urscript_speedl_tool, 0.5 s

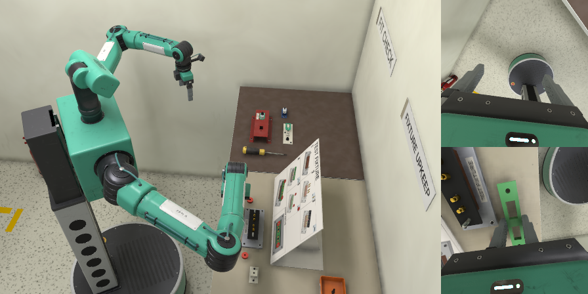R 38 1396 1042, 0 100 0, -99 0 12, 27. L -177 1209 1554, 0 100 0, 39 0 -92, 110. Base. Camera 1437, -1 71 70, 100 2 0

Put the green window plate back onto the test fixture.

speedl(in_tool([0.094, -0.100, -0.069, 0.00, 0.00, 0.00]), a=5) # right
rq_move(217) # right
speedl(in_tool([0.000, 0.000, 0.000, 0.00, 0.00, 0.00]), a=5) # left
rq_move(0) # left
set_base([0.000, 0.000, 0.000])
